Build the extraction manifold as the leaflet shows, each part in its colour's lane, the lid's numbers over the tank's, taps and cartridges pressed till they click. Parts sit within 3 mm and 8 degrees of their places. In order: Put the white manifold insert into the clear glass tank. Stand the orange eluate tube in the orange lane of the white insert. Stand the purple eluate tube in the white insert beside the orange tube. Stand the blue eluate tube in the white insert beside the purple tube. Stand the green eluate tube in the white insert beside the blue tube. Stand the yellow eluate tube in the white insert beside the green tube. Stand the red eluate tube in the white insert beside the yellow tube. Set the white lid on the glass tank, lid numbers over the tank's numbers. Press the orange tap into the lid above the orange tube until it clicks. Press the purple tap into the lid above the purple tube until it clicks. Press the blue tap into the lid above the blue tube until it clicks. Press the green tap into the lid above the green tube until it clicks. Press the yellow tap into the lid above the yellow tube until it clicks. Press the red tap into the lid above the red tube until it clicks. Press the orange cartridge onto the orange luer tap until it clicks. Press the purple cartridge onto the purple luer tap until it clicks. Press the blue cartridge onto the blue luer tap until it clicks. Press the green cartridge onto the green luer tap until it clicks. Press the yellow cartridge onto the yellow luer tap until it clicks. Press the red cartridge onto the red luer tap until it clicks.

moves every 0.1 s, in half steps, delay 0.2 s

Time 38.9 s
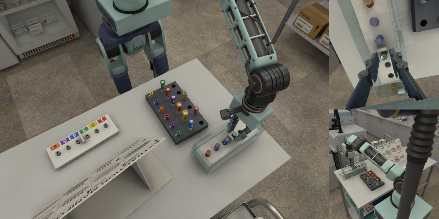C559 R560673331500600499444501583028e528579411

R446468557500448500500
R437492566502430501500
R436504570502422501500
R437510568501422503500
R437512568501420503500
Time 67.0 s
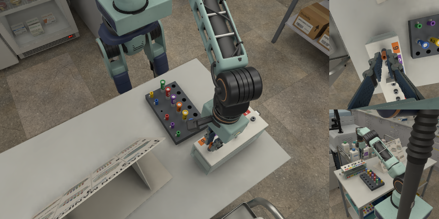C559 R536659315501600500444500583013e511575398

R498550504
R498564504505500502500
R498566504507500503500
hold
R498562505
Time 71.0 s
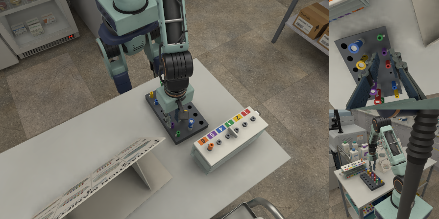C559 R508680345500600500414500449026e495550408

hold
hold
hold
R501496498
R503476497
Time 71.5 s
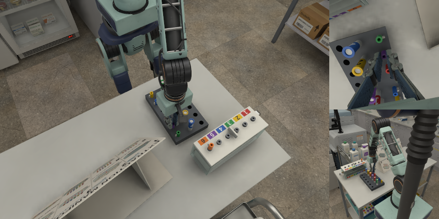C559 R508682345500600500414500449013e496550407

R512452492500506500500
R534440478500532500500
R556442464500558500500
R564450459500574500500
R563458458500580500500
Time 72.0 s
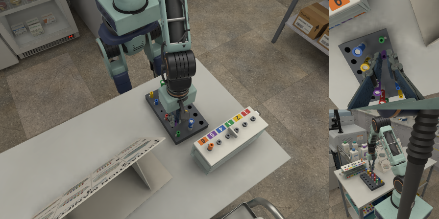C559 R511673343500600499409500459013e497548410

R560462459498582499500
R559464461498582499500
R559466461498580499500
R562464460498580499500
R563462458500576500500
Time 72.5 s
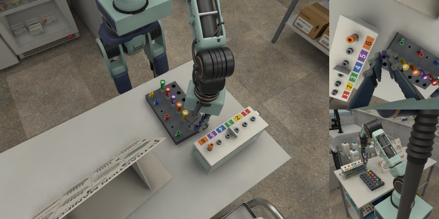C559 R530660331500600500408500538013e510558409

R557466460500566500500
R541486472499542497500
R522508486499520497500
R507510494
R502504496498502499500
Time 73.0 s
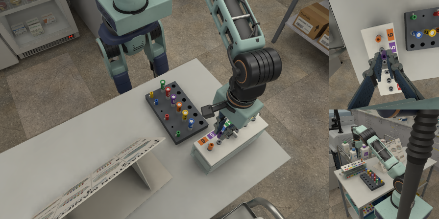C559 R544653322499600500441500581013e515570404

hold
hold
hold
hold
hold
R498500499
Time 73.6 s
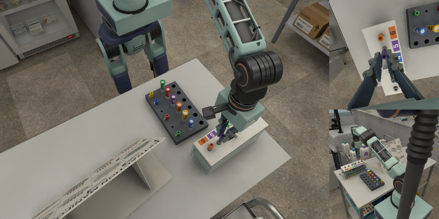C559 R545654321500600499444501583013e515571403

hold
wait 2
R502514501
R501526503
R501526503
R499522502
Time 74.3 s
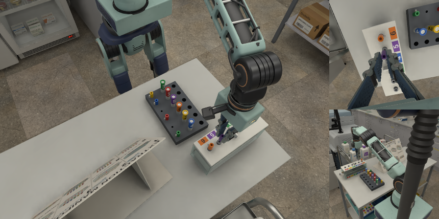C559 R544655321500600499444501583013e515571403

R499528502502500501500
R499536502504500502500
R498548504505500502500
R498562504
R498564505
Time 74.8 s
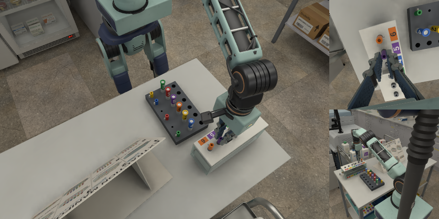C559 R545660321500600499443500582013e516574402

R498562505
hold
hold
R498546504
R499530502504500502500
R499516502502500501500
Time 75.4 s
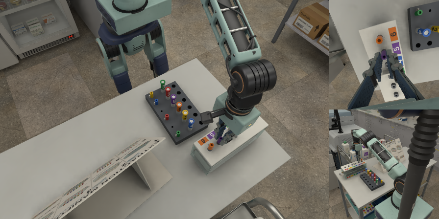C559 R544660321500600499443501582013e516574402

R500504500500500500513
R500502500
R500502500
hold
R499498502
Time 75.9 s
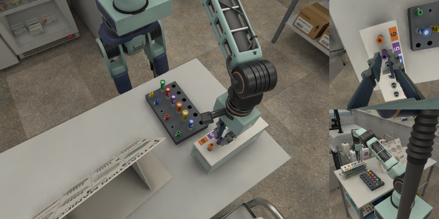C559 R545660321500600499443501582022e516573403

R496480505
R486462511500498500500
R467470529500482500500e496446533
R447490549500462500500
R435508563500448500500
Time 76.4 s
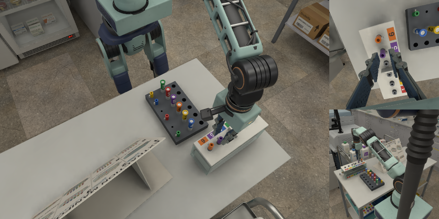C559 R542655323500600499441501581026e515566407

R426516572502438501500
R424520576502430501500
R423522575502426501500
R421520574502426501500
R421520574502424501500
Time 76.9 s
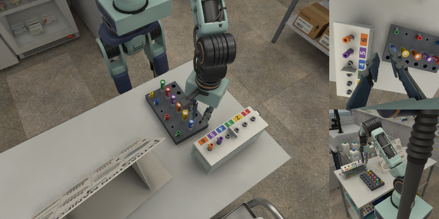C559 R524658341501600499407501537026e504545419

R423520573502428501500
R423522573503430503500
R424520571503438503500
R430520567502448501500
R450520548502466501500
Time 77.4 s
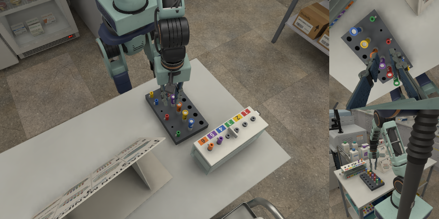C559 R504663360500600499403500476026e492535425

R470522528502482501500
R489514510
R497506503502498501500
hold
hold
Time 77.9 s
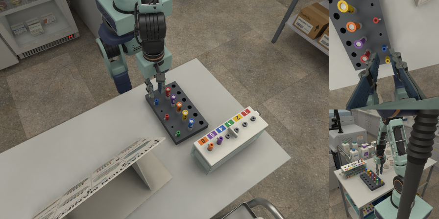C559 R493668371500600500414500449026e484531428

R502528501
R502554501
R501564498
R500556500497502501474
R500534500
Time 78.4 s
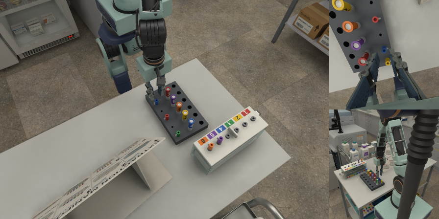C559 R493674371500600501414500449026e486534423

hold
hold
hold
hold
R500496500
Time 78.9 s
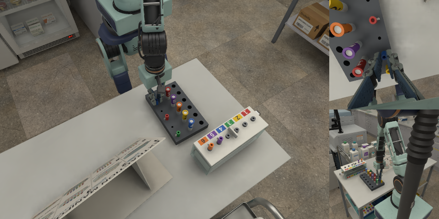C559 R493682371500600499413499450013e488538418

R500474500
R506448496
R526434481500512500500
R549434463502528501500
R569448450502542501500
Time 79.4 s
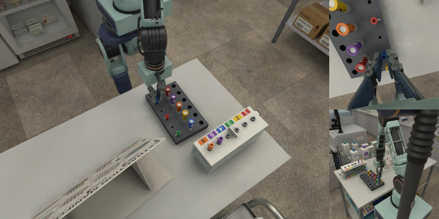C559 R494674370500600499413499451013e488534424

R579460441500554500500
R582468438498562499500
R585468437498566499500
R585466437498570499500
R582466438498572499500
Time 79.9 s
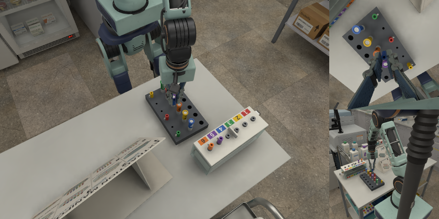C559 R514662355499600500400499496013e500539423

R582468440498570499500e557550481
R584468439499570497500
R585468437498566499500
R581468436498560499500
R571482444498548499500
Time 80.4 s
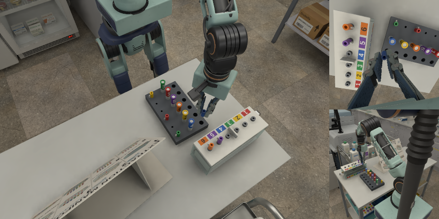C559 R534653340499600500416499554013e512551418

R555500455498536499500
R535522472497520497500
R517538486499508497500
R504526495
hold
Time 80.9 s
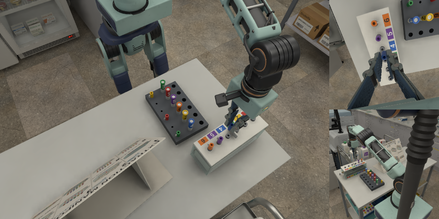C559 R552652327499600500444500583013e519571407

R499500502
R500500500
R501502498
R498514499
R498524499
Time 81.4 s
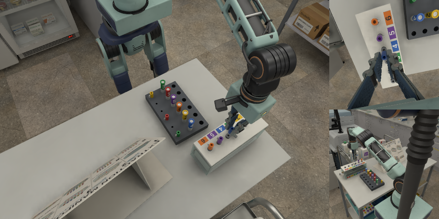C559 R552654326500600500444500583013e519571407

R500524500
R500522500
R499528502
R499536502502500501500
R498548504503500503500
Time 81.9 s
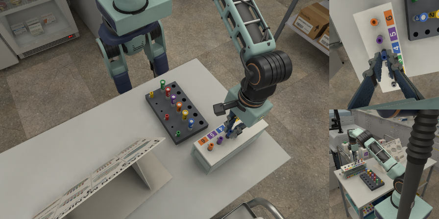C559 R552660326500600500444500583013e520573406

R498562504505500504500
R498564504507500503500
R498562504
hold
hold
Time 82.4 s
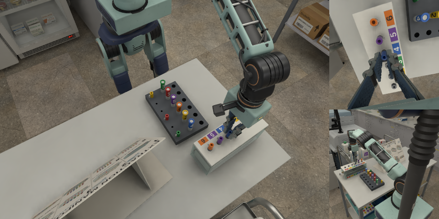C559 R552660326500600500444500583013e520575405

R498546504503500503500
R499530502502500501500
R500516500
R500504500500500500513
R500500500
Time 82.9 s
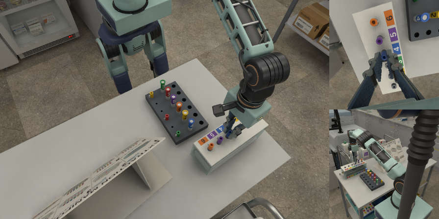C559 R552660326500600500444500583013e520574406

hold
hold
hold
hold
hold
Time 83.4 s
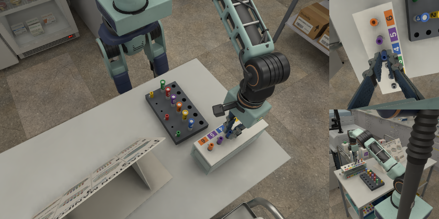C559 R552660326500600500444500583016e520573406

hold
R500496500
R497480501
R488464503500496500500
R470470508500476500500
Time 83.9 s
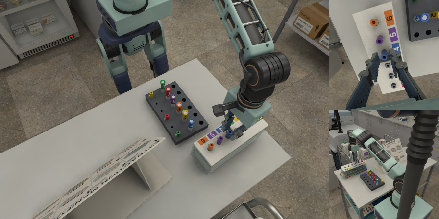C559 R552659326500600500444500583026e519572407

R453490512500452500500
R441510515500434500500
R435520517500424500500
R437522518500420500500e473464507
R438522516501420503500e471470502
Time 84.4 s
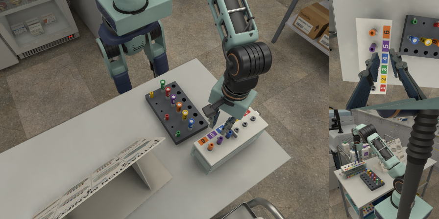C559 R541657329500600499416501555026e515562410

R438524516501418503500e463472499
R438524516500420500500
R434526516500422500500
R434526516502428501500
R448526514502448501500
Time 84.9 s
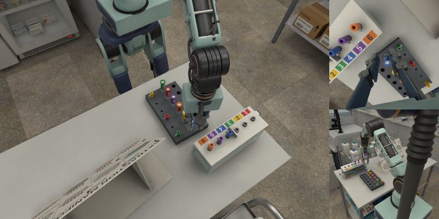C559 R523663334501600499402500481026e505553410

R467526509500470500500
R485516504499486502500
hold
hold
R500526500
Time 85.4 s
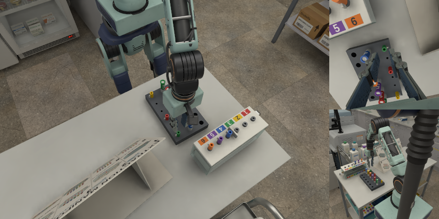C559 R513669337500600499414500449026e497550409

R500554500
R500564500503502499500
R500556500503502499474
R500534500
hold
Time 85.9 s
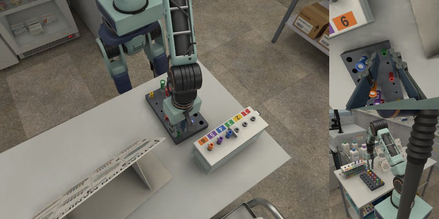C559 R513680337500600501414500450026e498554405

R500500500
hold
hold
R500494500
R503470499
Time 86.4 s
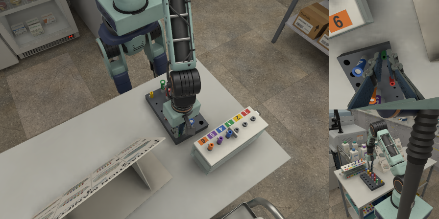C559 R513682337500600500414500450013e499557403

R512444499500504500500
R538430497500528500500
R568428495500556500500
R585438492501574503500
R587450491499582502500
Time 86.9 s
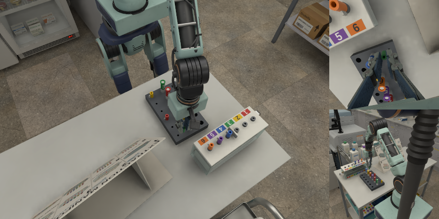C559 R519670336501600500407501463013e500553407

R583458491500588500500
R580458492501588498500
R582458493498588499500
R585458492498588499500
R580466492500578500500
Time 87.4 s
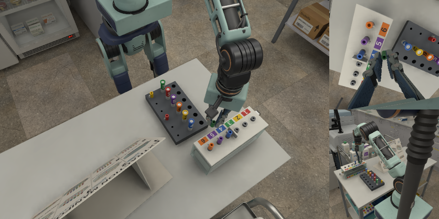C559 R542656333500600500409500541013e513557412

R569480492500562500500
R546508494501538498500
R523530497
R506526496
R501510498
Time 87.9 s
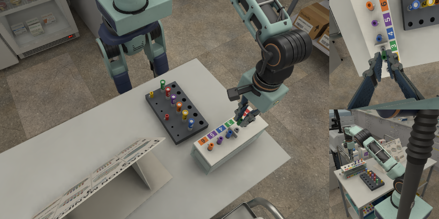C559 R560653332500600501444499583013e522570410

hold
hold
R502512501
R502524501
R500526500
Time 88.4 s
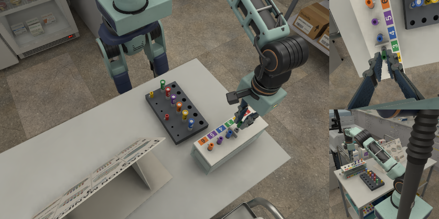C559 R560654332500600500444500583013e522570410

R500522500
R499528502
R499536502501500503500
R499546502503500503500
R497560503506500505500
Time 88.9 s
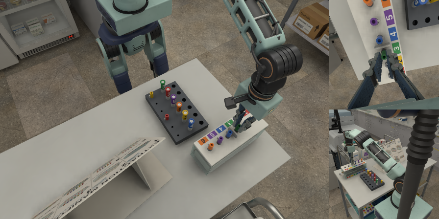C559 R560660332501600500444501583013e523572410

R497562503
hold
hold
R498544504504500502500
R499528502502500501500
